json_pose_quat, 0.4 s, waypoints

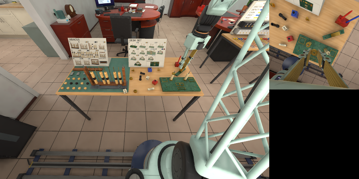R 700 -202 969, 0 2 -100, 28 -96 -2, 30. Base. Camera 55 211 1447, 62 1 -79, 1 -100 0
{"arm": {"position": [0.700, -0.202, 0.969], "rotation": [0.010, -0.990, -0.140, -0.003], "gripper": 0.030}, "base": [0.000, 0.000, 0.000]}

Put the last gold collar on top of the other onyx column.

{"arm": {"position": [0.710, -0.291, 0.965], "rotation": [0.001, -0.990, -0.139, -0.001], "gripper": 0.021}}
